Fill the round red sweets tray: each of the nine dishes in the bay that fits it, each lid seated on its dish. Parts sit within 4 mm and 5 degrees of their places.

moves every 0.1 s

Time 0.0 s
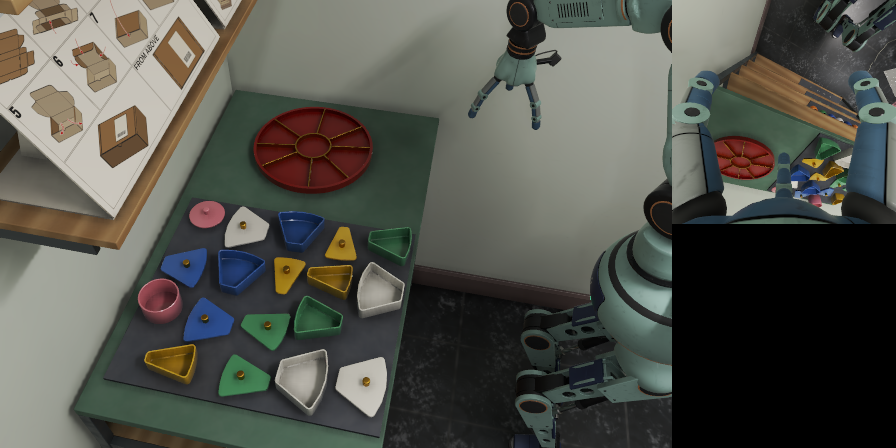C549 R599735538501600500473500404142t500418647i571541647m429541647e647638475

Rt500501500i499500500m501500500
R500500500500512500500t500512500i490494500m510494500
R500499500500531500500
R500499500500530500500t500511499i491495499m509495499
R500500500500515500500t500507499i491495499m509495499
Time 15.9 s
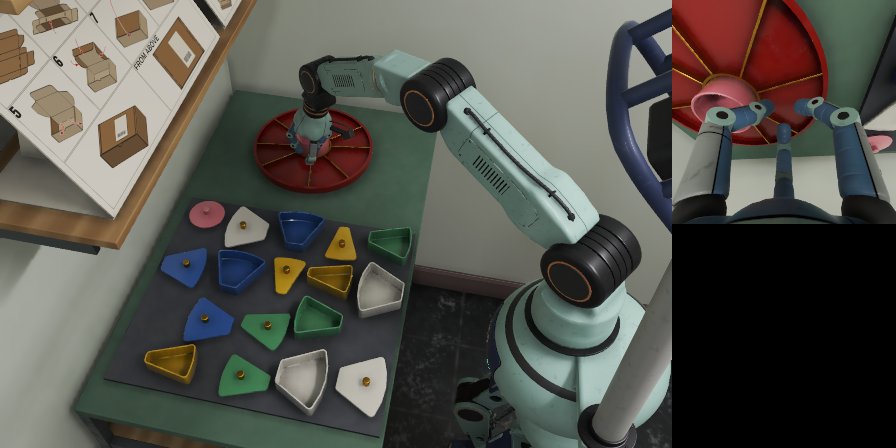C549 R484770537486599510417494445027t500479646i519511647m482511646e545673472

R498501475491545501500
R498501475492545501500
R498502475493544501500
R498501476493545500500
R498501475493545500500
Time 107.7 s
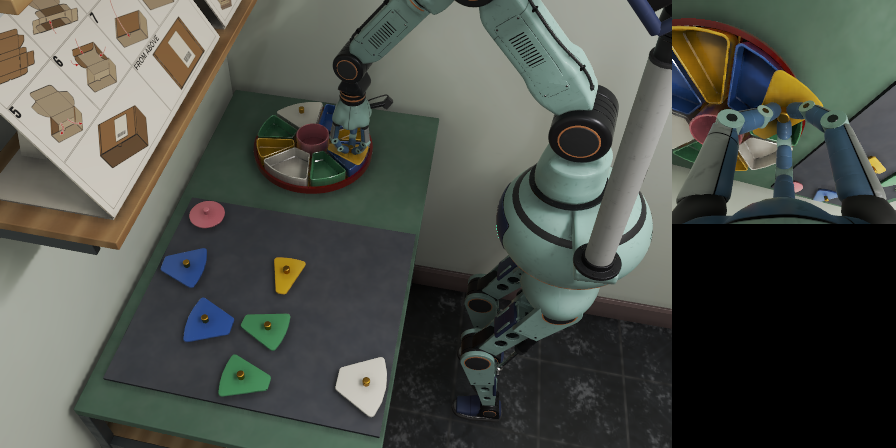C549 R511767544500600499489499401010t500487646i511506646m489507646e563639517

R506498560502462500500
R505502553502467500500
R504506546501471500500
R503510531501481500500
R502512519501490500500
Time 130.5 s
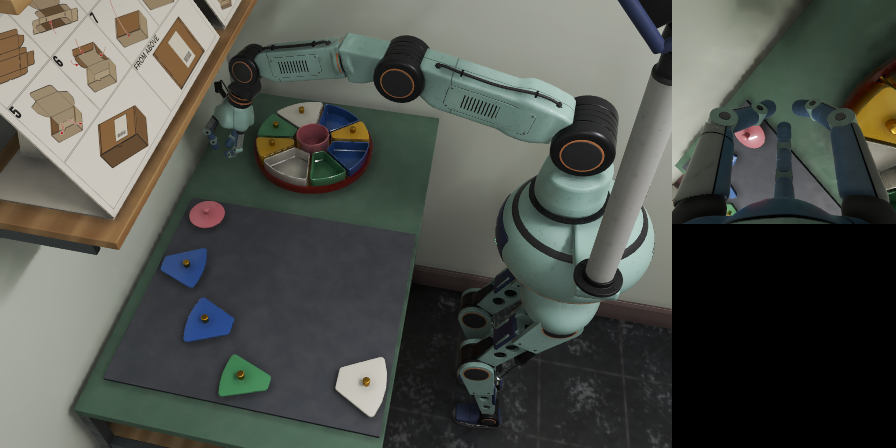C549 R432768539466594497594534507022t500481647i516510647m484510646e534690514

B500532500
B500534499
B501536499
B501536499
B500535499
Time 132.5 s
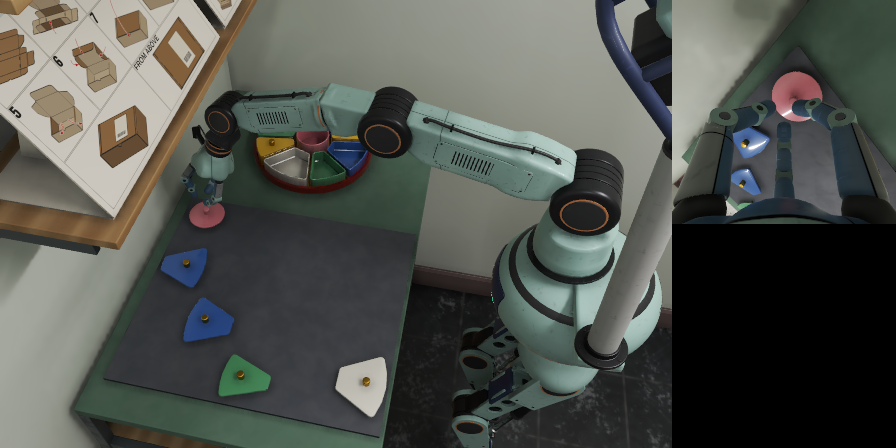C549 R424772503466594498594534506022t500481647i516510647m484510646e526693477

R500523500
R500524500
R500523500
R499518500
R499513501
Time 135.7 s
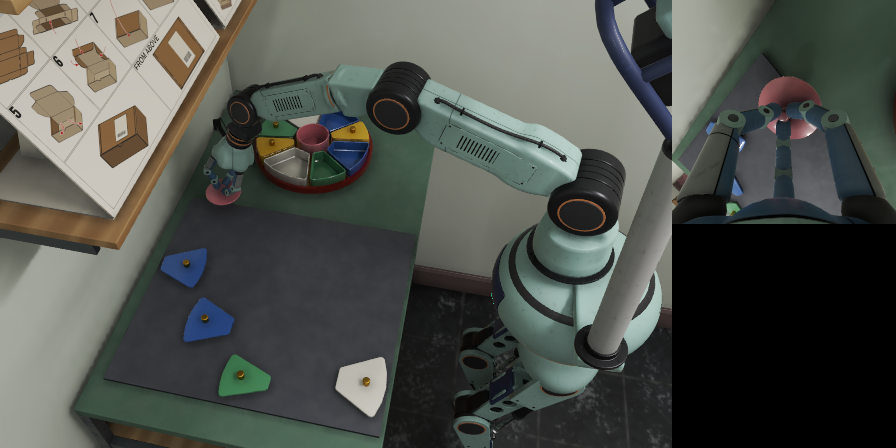C549 R434773513465594498594535506009t500488646i511505645m488506645e531680483

R547488544
R548489544500501499500
R547491543
R547492544500501499500
R547493544
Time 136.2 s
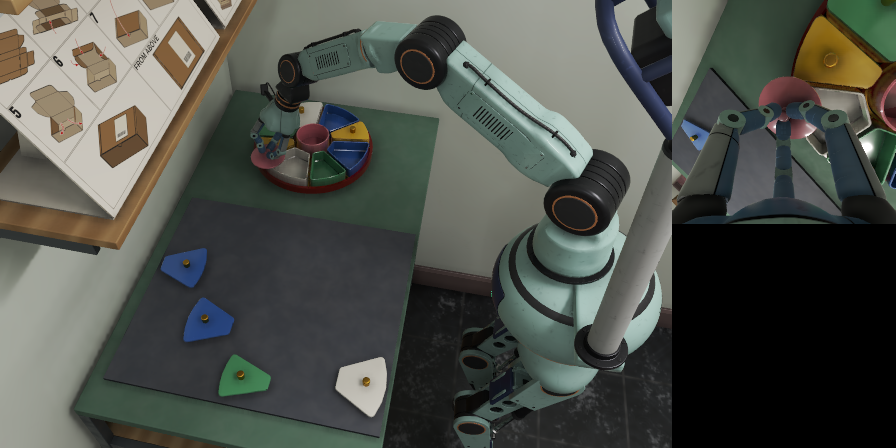C549 R462767540465594498594535504009t500488646i511505645m488506645e544665495

R546494543500501499500
R545496542
R540498537500501500500
R530501528
R520503519501501499500
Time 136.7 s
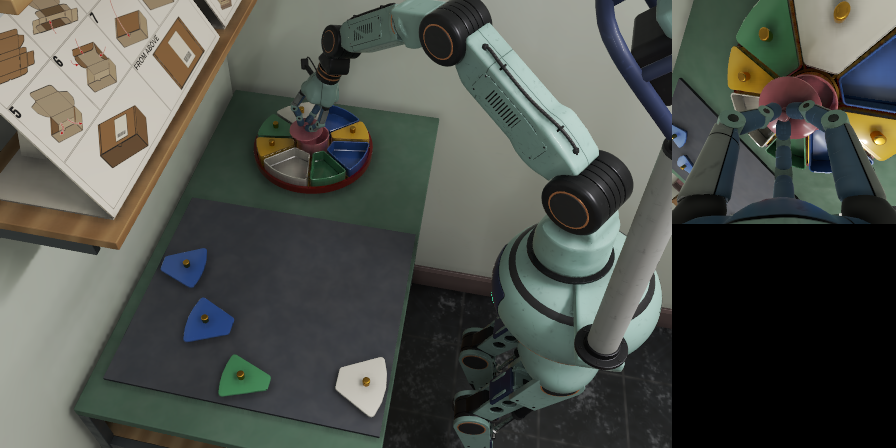C549 R484765560465594499594535503009t500488646i511505645m488506645e555662505

R509503509
hold
R500500500500500500500
Rm517489489
hold
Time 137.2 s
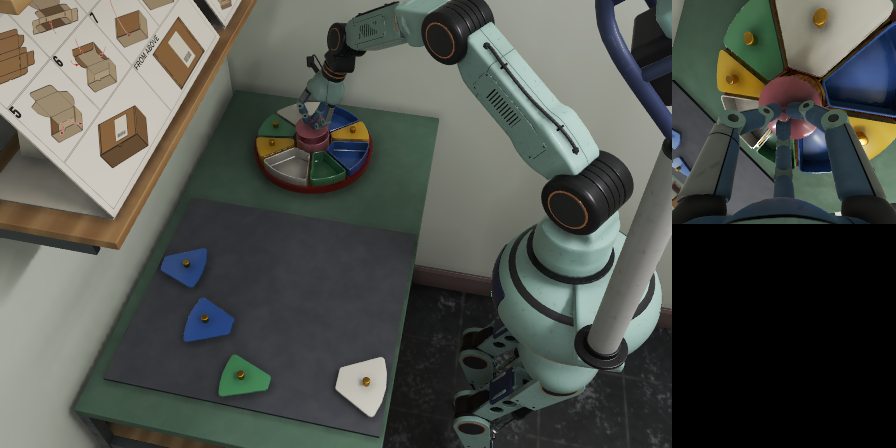C549 R486766563466594499594534502009t500488646i511505645m488506645e556662506

R501501500
R502504498499500502500
R503508497499500505500
R502510498
R501510500
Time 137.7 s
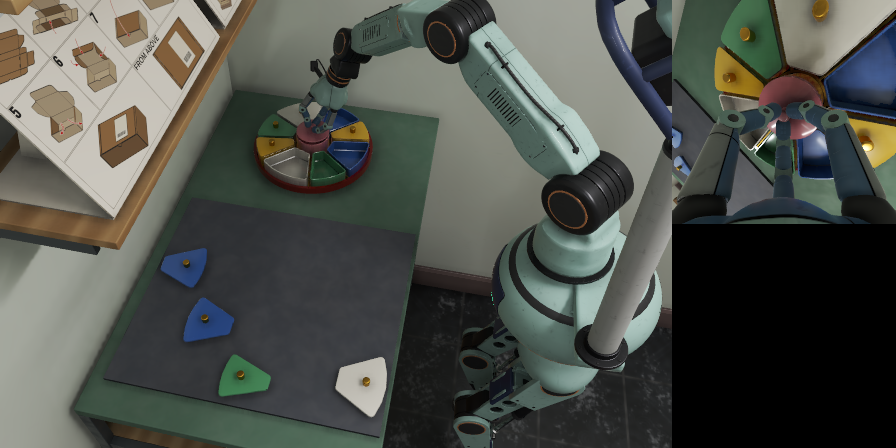C549 R487769562462592498592538502009t500488646i511505645m488506645e557662507

R500509499
R500507499
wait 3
R500500500t500511494i487493492m513492492
R500499500t500504499i496497498m505497498
Rt500499500i501500500m499500500
Rt500497500i503501500m497501500
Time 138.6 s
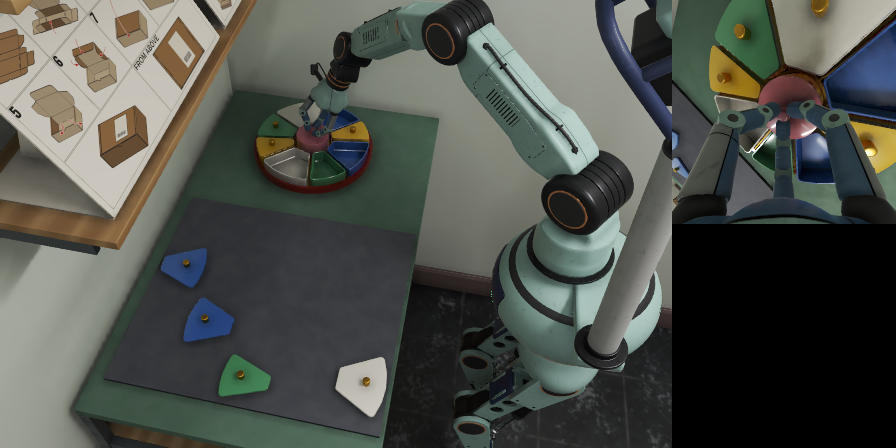C549 R487771562462592498592538502012t500486647i512506646m487506646e557664507

Rt500496500i504502500m496502500
hold
Rt500496500m499501500
R500499500i501502500m500501500
R498490497i501501500
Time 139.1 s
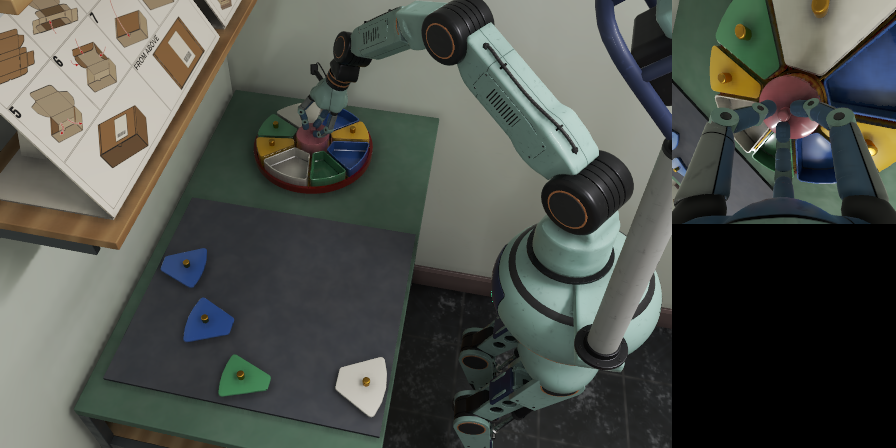C549 R487771562462592498592538502020t500481647i515508646m484508646e557664507

R495479493
R485479478500499499500i501501501m499501501
R472487462500498499500
R463495451500497499500
R461500447500497498500m500501500
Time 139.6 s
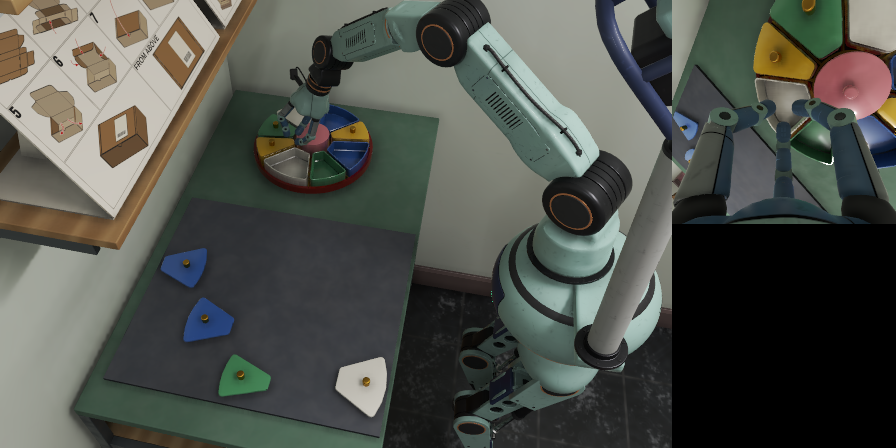C549 R474763544463593498593537505022t500481647i516509647m483509647e553657498

R461502447500497498500
R461503446500497499500
R461504446500497499500
R460505445500497499500
R460506445500497499500
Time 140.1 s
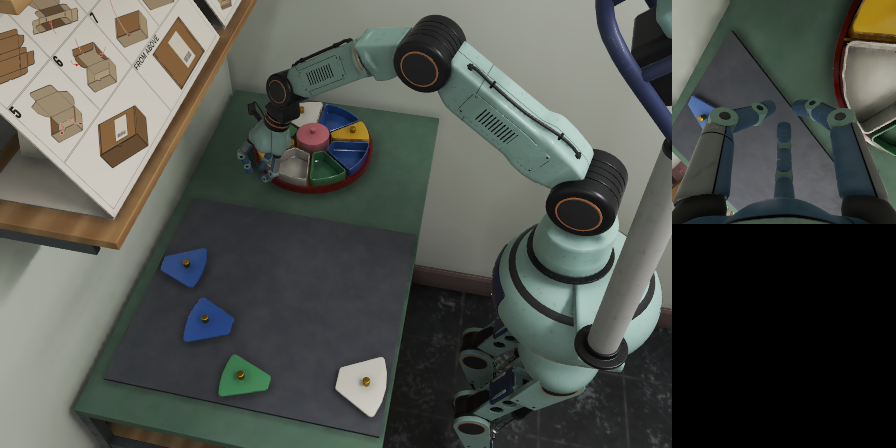C549 R453766514466594496593534511022t500481647i516509647m483510647e541660484

R460506446500497499500
R461508446500497499500
R462509447500497499500
R461509446500497499500
R461510447500497499500
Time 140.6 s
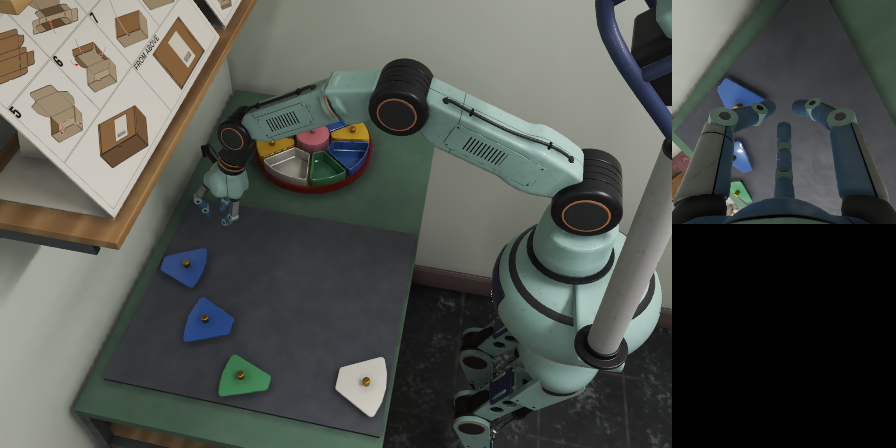C549 R433770485470595495594531516022t500481647i516509647m483510647e529672470

R464511450500497500500
R466511453499497500500
R474510464499498500500
R482510476500499500500
R490506487
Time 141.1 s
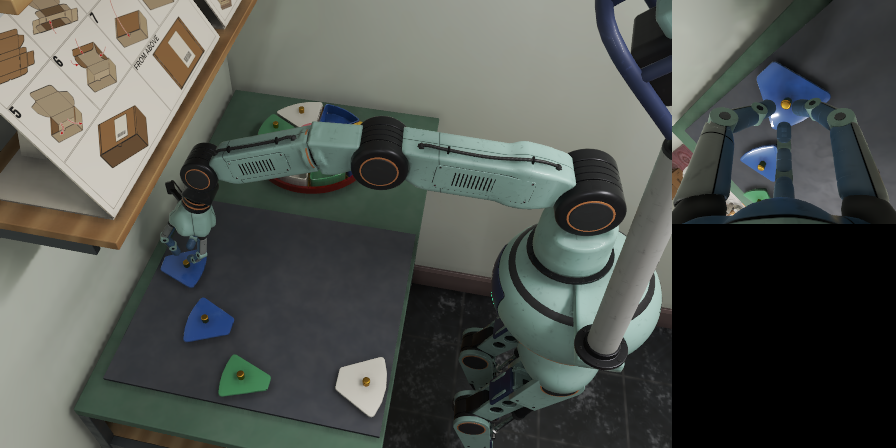C549 R419776465471596494594529519022t500481647i516509647m483510647e521695459

R497503496
hold
hold
R499509501
R498517501
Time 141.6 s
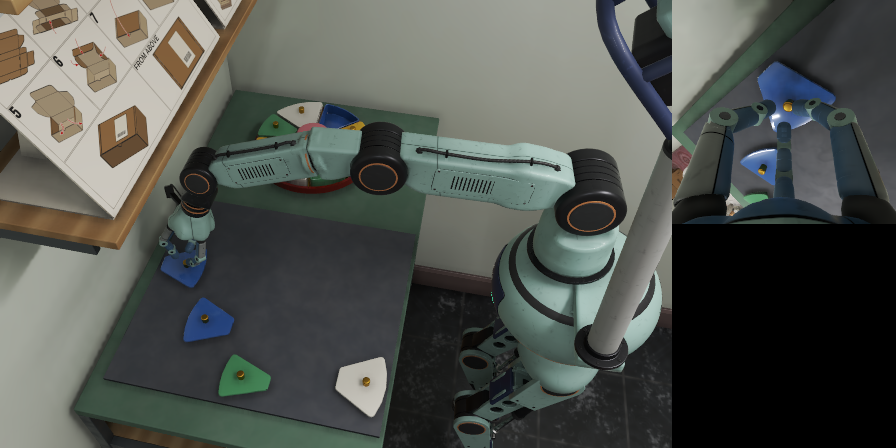C549 R418779465471595494593530519022t500481647i516509647m483510647e521698458

R499521501
R499517500
R500510500
R500504500i501501500
R500504500
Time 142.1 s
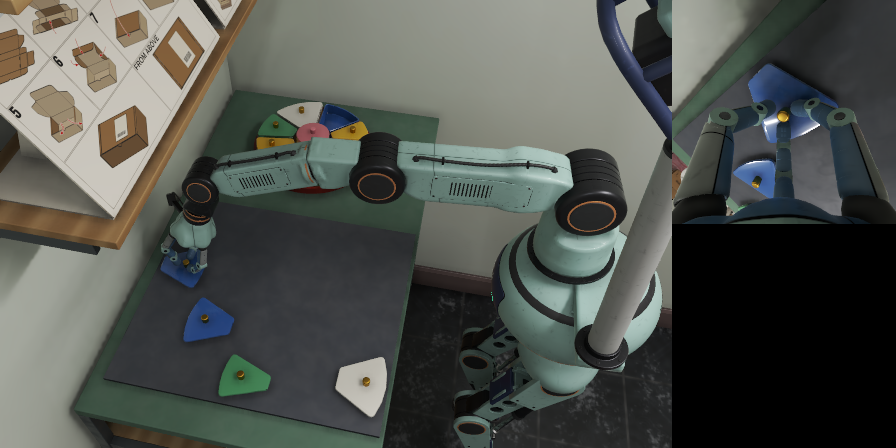C549 R418784465470595494593530519021t500481647i516508646m484509646e520704459

Rm499501501
Rt500505500i497499501m503499501
hold
Rt500505500m503499501
Rt500505500i496499501
Rt500501499i496499500m499501500
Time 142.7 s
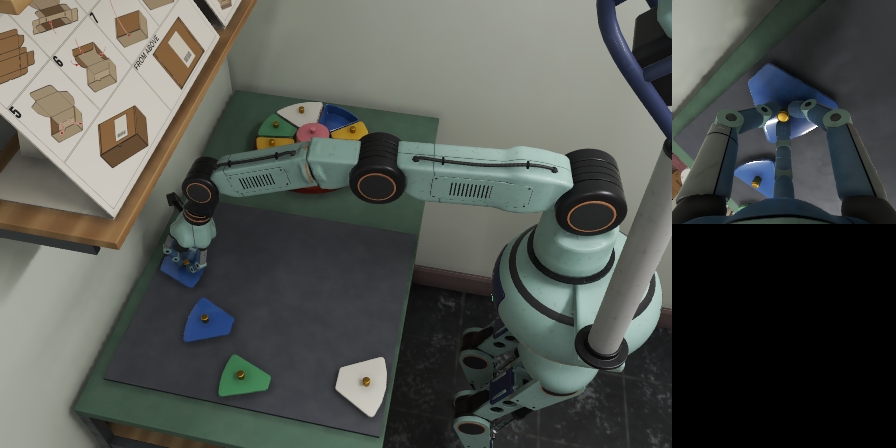C549 R418784465470595494593530519014t500485647i513507646m486507646e520704459

R500504500t500500499i496498500
Rt500505498i496498498m506498498
Rt500511495i490495494m513494494
Rt500516492i484492489m520490489
Rt500516492i483491489m520490489
Rm519490489
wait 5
R501501500
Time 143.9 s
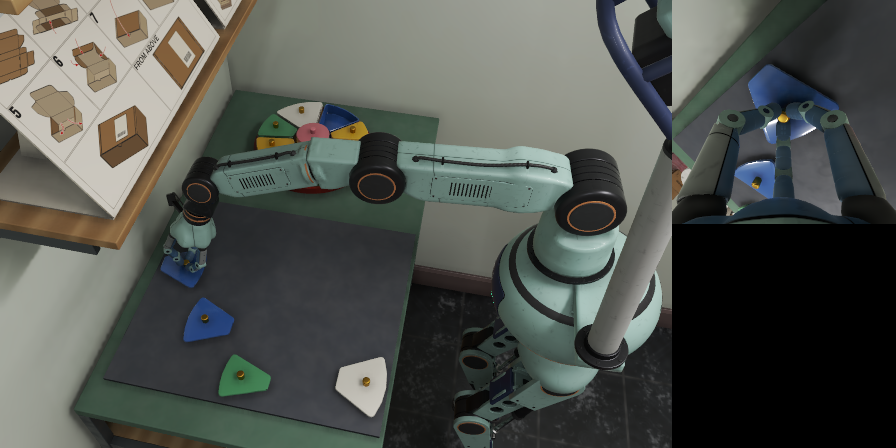C549 R418784465470595494593531519009t500488646i510505646m487506646e520704459

R503491502
R507480506500500500500
R519475517500502501500
R534478530500503500500
R543483538500504499500
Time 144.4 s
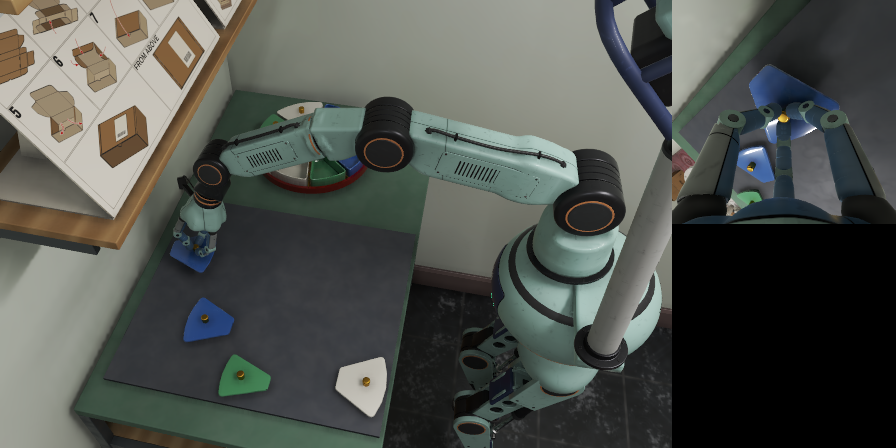C549 R426775473469595494594531517009t500488646i510506646m487507646e524682462

R546488541500505499500
R548490542500505499500
R548491542500505499500
R548492543500505499500m519488488
R548493543500505499500
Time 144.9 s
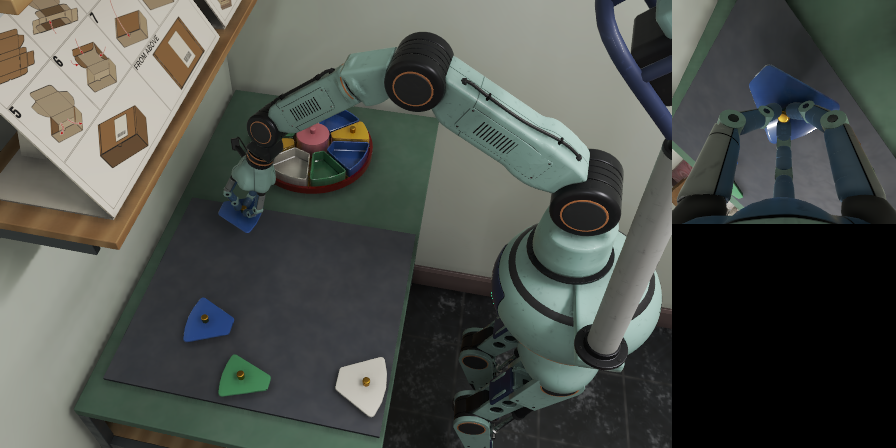C549 R452770496469595497595531508009t500488646i510506646m487507646e537659473

R547493542501504499500
R548494543501505499500
R548495543500505499500
R548496543500505499500
R549496543500505499500
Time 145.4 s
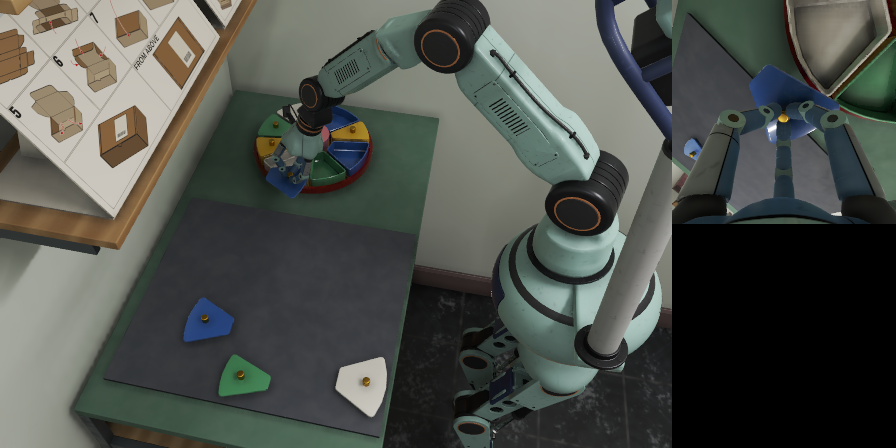C549 R477767519469595500595531499009t500488646i510505646m487507646e550648484

R549497543500505499500
R547498542500505499500
R547500542500505499500
R543503538500504500500
R539506535501504500500
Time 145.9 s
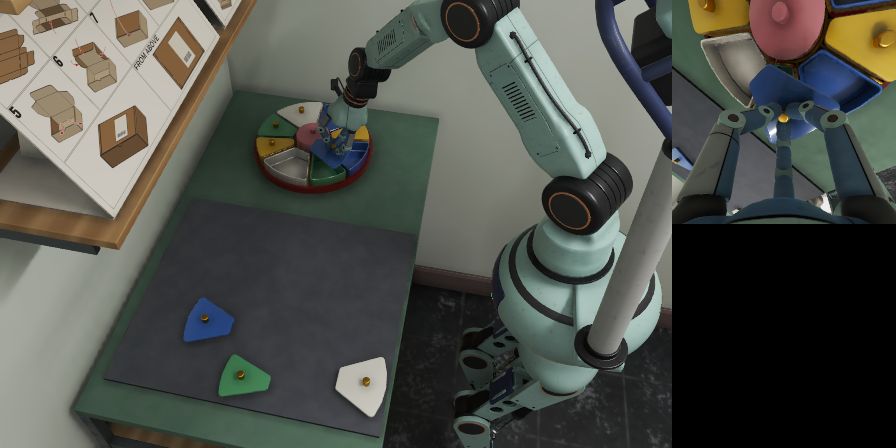C549 R503766542469595502595531491009t500488646i510505646m487507646e562645494

R527510524501503499500
R517513515
R507509506
R502503502
hold
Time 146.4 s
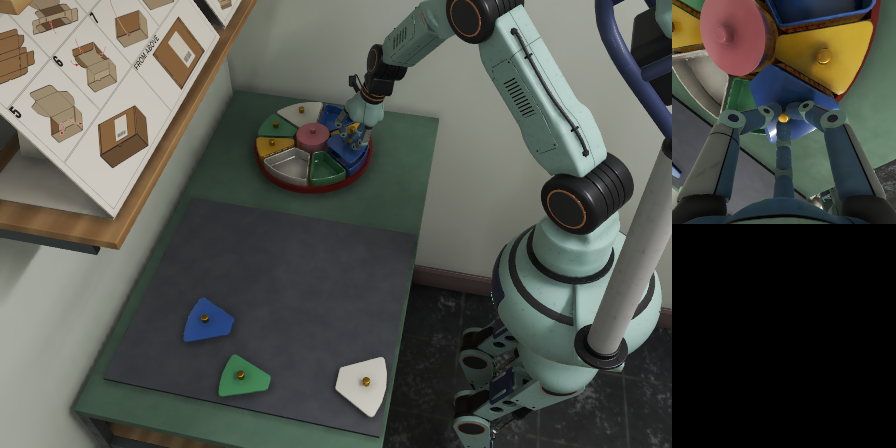C549 R511770549470595504595530489009t500488646i510505646m487507646e565647499

hold
R500504499499502503500t499514493i483491489
R501508498497503505500
R501509499498502504500
R500509500
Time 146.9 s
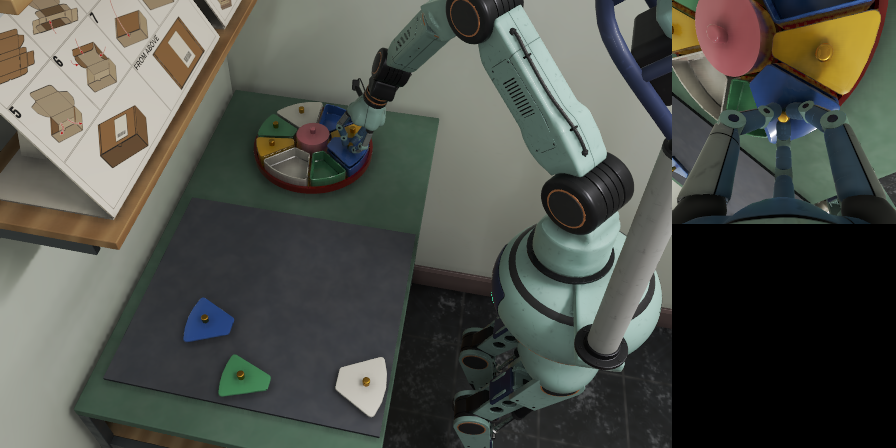C549 R511774549465594503593535485009t500488646i510505646m487507646e565648501

R500508500
R500507501
hold
R501501500
hold
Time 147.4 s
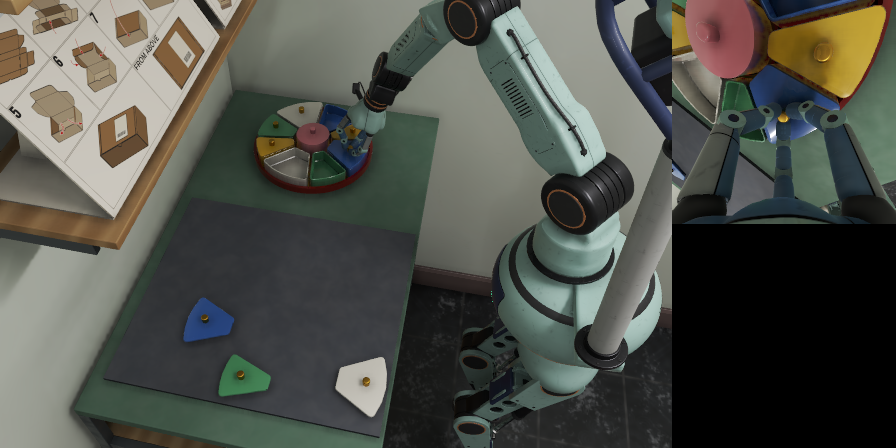C549 R511776549465594503593535485009t500488647i510505646m487506646e564650502

hold
R500499500t499511494i487494492m514491491
R500498500t500504499i495498498m505497498
Rt500499500i501500500m499500500
Rt500497500i503501500m497501500
Rt500495499i504502499m496502499
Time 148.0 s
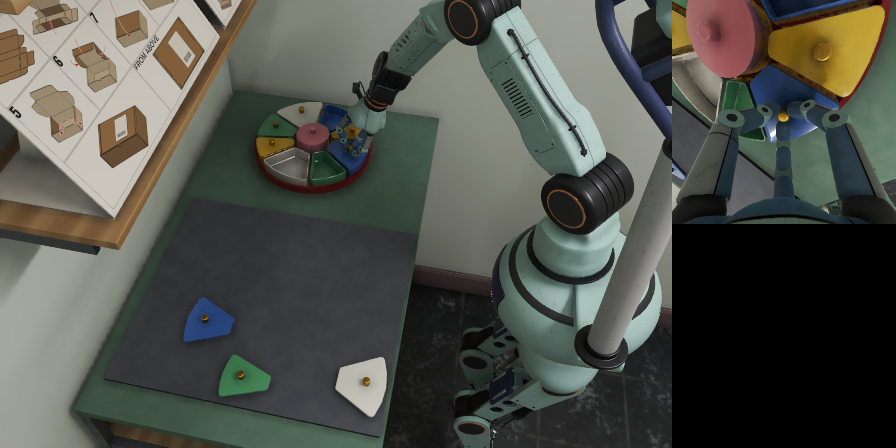C549 R511775549465594503593535485014t500486647i512506646m485508646e564649502

Rt500494500i505503500m496503500
hold
Rt500498500m500501501
hold
hold
hold
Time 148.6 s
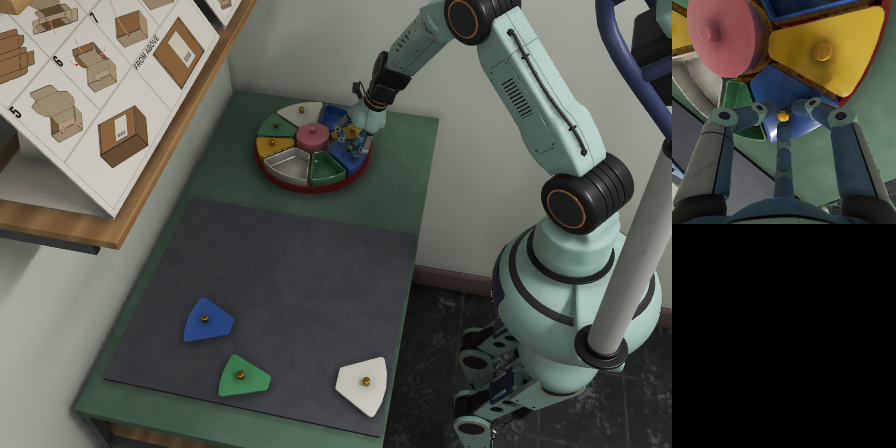C549 R511775549465594503593535485023t500481647i517509646m483510647e564649502

R498488497
R494477492501498499500
R484478476504489498500
R474486460507479497500
R467493451508473496500
